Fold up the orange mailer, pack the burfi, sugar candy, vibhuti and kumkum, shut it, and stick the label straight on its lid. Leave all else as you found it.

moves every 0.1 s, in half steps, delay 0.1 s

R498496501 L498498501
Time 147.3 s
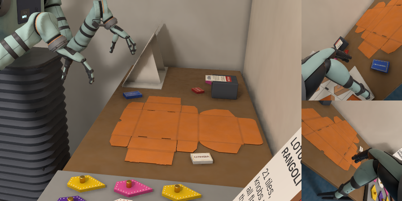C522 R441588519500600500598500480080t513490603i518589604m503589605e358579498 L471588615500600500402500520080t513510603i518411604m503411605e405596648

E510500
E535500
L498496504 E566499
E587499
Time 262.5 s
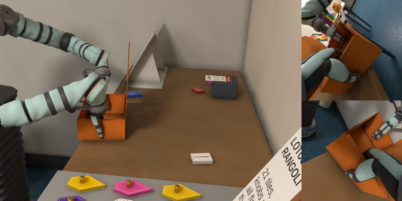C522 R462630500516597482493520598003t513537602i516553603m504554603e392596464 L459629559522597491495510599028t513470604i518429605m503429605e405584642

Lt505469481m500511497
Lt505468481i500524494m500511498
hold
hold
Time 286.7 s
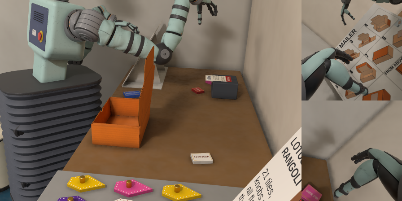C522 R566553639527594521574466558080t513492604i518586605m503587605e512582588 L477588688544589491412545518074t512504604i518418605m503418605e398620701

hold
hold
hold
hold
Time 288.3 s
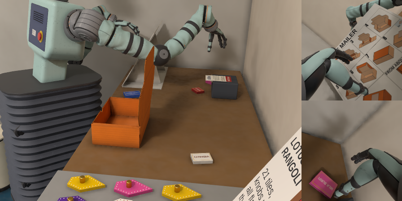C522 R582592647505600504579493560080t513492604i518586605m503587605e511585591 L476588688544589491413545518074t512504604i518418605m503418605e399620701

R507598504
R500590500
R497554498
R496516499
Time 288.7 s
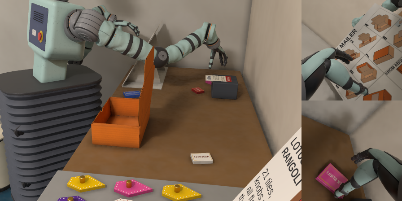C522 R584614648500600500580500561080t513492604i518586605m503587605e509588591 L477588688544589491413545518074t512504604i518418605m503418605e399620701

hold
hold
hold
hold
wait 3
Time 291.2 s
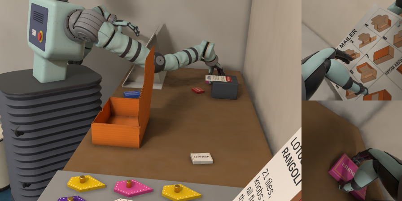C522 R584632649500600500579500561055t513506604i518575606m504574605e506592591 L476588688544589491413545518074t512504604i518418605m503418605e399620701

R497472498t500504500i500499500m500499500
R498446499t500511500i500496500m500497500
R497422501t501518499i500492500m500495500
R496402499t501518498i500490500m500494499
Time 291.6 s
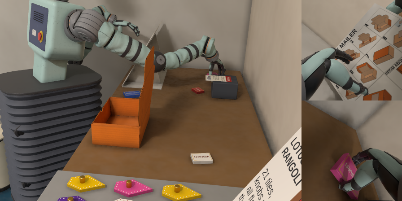C522 R584625649501600500579500561054t513508605i518574605m504574605e507592591 L477588688544589491413545518074t512504604i518418605m503418605e399620701

R497394498i500489500m500492499
R496396499
R492396497503500495500
R486396493509500489500
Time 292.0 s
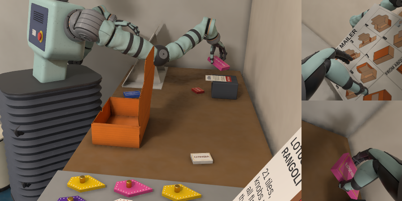C522 R584603649501600501579499561053t513508605i518574606m504574605e510585592 L477588688544589491413545518074t512504604i518418605m503418605e399620701

R477398487511500488500
R472402484512498486500
R466404482512498486500
R461404479512500486500
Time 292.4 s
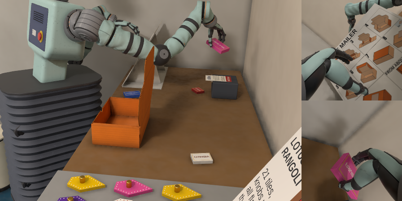C522 R579581646512599509578485561053t513508604i518574606m503574605e511584590 L476588688544589491413545518074t512504604i518418605m503418605e399620701

R458406477512500486500
R456408476512498486500
R455410477512498486500
R457414478511498488500
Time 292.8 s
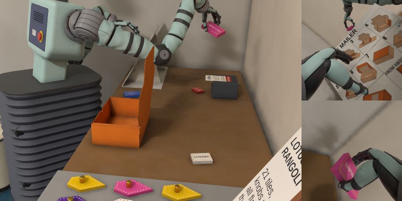C522 R571561641523596518575471559053t513508604i518574606m503574605e512584588 L476588688544589491413545518074t512504604i518418605m503418605e399620701

R473446487
R491480496501500498500
hold
hold
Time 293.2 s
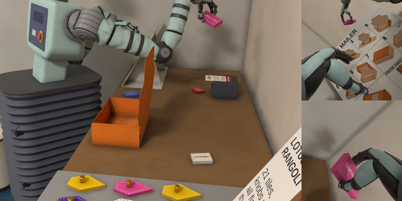C522 R567552639527594521573466559053t513508604i518574606m503574605e513581587 L476588688544589491413545518074t512504604i518418605m503418605e399620701

Rt501520497i499487499m500492499
Rt501529494i499481498m500489498
Rt501530494m500488498
Rt502531493i500480498m500487498
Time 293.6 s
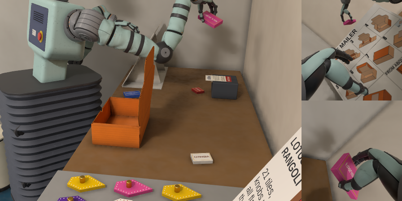C522 R567552639527594521573466559052t513509604i517573605m503573605e513581588 L476588688544589491413545518074t512504604i518418605m503418605e399620701

hold
hold
R487488506494486494500
R478480514486472488500
R476476518484468487500
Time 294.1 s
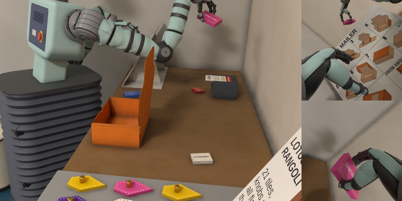C522 R565551640528594520568466565052t513509605i518573605m503573605e513581587 L477588688544589491413545518074t512504604i518418605m503418605e399620701

R474478517486468486500e504484512
R474478517486468486500
R476478518484468487500
R476476518484468487500
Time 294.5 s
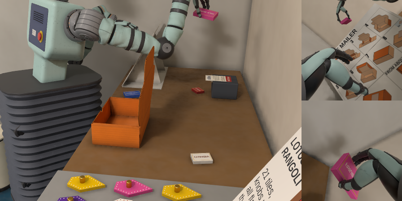C522 R561547644534593517546468583052t513509605i518573605m503573605e514577589 L476588688544589491413545518074t512504604i518418605m503418605e399620701

R474476517486468488500
R474478517487466487500
R474478517486466486500
R474478517484468487500
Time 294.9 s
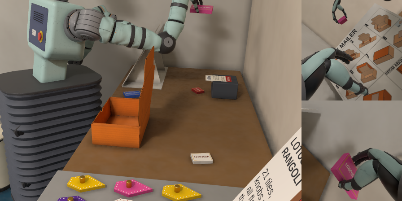C522 R556543648539591515520475595052t513509605i518573605m503573605e516572590 L476588688544589491413545518074t512504604i518418605m503418605e399620701

R477478516486470488500e501476520
R484484509493482493500
hold
hold
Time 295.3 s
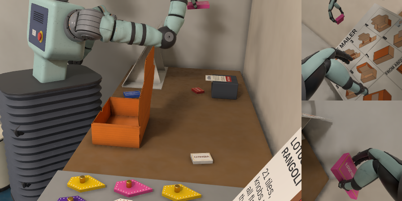C522 R553540651543589515502482598052t513509605i518573605m503573605e516567593 L476588688544589491413545518074t512504604i518418605m503418605e399620702

hold
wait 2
B493501500
B481503500
B468505500
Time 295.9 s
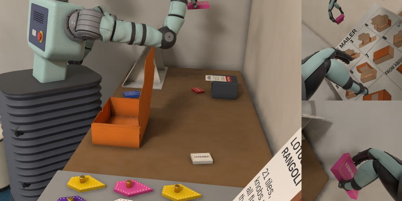C522 R553541651542589515502482598052t513509605i518573605m503573605e515567592 L476588688544589490412545518074t512504604i518418605m503418605e398620701

B457506500
Rt501531493m501487498 B448508499
B442509499
R499498502 B440509500
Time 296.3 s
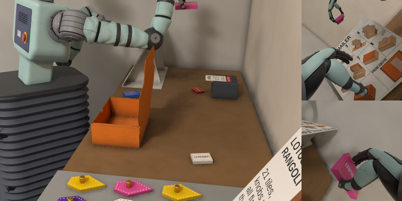C522 R535540642543589515502482598052t513509605i518573605m503573605e499567584 L459587679544589491413545518074t512504604i518418605m503418605e381620693

B442508500
B446508499
B454507499
B464505500
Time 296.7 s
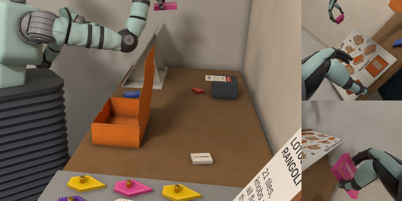C522 R512540631543589515503482598052t513509605i518573606m504573605e476567574 L436587668544589491413545518074t512504604i518418605m503418605e358620682

B476503500
B489502500
B497499494
B498495484
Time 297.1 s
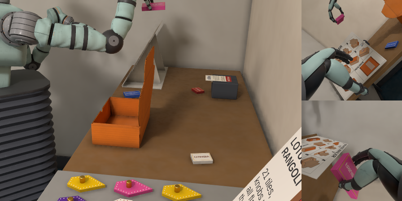C522 R501539626543589515503482598052t513509605i518573606m504573605e465567569 L425587663544589491413545518074t512504604i518418605m503418605e348620678

B497490471
B495486459
B492484449
B490481440
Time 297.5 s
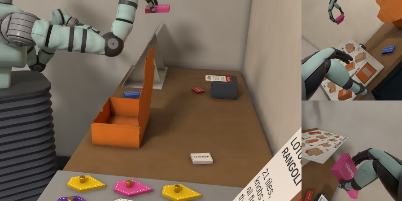C522 R506540610544589511511482598052t513509605i518573606m504573605e464567554 L433588653543589487414545525074t512504604i518418605m503418605e357620673

B490479433
B489477428
B488476426
B488476425
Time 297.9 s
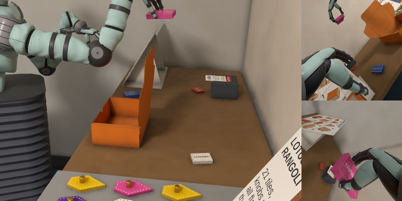C522 R508540566545589503530482594052t513509605i518573606m504573605e456567521 L445588623540589478421545542074t512504604i518418605m503418605e374620658

B489477427
B489479431
R497496504498500500500 B490481437
B492483446
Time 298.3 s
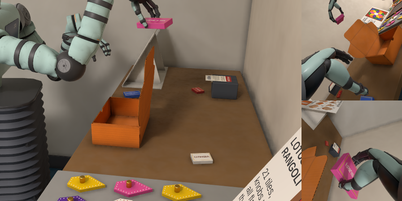C522 R499540518545589493550482585052t513509605i518573606m504573605e439567486 L451588588534589470432545558074t512504604i518418605m503418605e390620639

B494486456
Rt503531493 B495489467
R498496506 B497493479
hold
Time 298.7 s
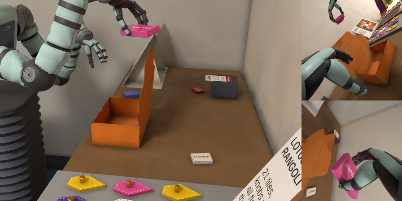C522 R489540490543589486561482577052t513509605i518573606m504573605e425567467 L451588566529589466441545567074t512504604i518418605m503418605e397620625

hold
hold
hold
hold
